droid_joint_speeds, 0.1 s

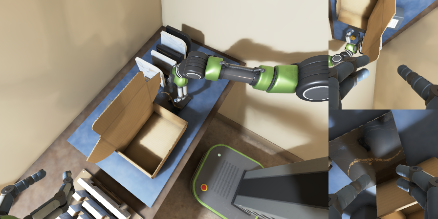R joints -14 4 84 -18 -55 -127, 541 -98 105, 2 24 -97, -89 45 9, 40, tips 0 -29 145, 12 28 146, -12 28 147. L joints 37 17 106 49 -82 -164, 579 364 419, 30 -72 -63, 93 38 1, 43, tips 0 31 145, 12 -30 147, -12 -30 147. Torso joints 829. Base. Camera 358 244 795, 24 -33 -91, -85 -52 -4

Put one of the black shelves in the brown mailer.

[-0.02, 0.12, -0.39, 0.12, 0.49, -0.73, 0.69, 0.000, 0.000, 0.000, 0.000, 0.000, 0.000, 0.000, 0.000, 0.000, 0.00, 0.00, 0.00, 0.00, 0.00, 0.00, 0.65, 0.000, 0.000, 0.000, 0.000, 0.000, 0.000, 0.000, 0.000, 0.000, 0.000, 0.000, 0.000, 0.00]
